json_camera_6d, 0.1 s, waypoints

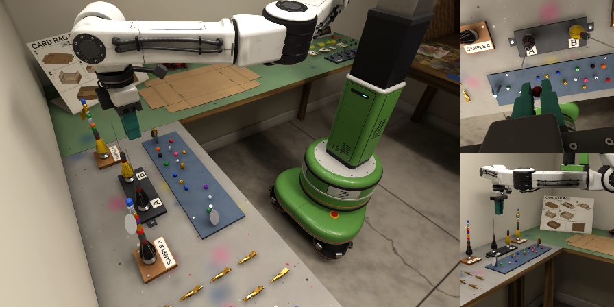R -226 -52 625, 0 75 66, -54 -55 63, 13. Base. Camera 1447, 0 -76 -65
{"arm": {"position": [-0.226, -0.052, 0.625], "rotation": [-0.839, 0.356, -0.411, -0.544, -0.551, 0.633], "gripper": 0.013}, "base": [0.000, 0.000, 0.000]}

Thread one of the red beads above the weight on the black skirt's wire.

{"arm": {"position": [-0.239, -0.035, 0.603], "rotation": [-0.838, 0.352, -0.416, -0.545, -0.549, 0.634], "gripper": 0.000}, "base": [0.001, 0.000, 0.000]}
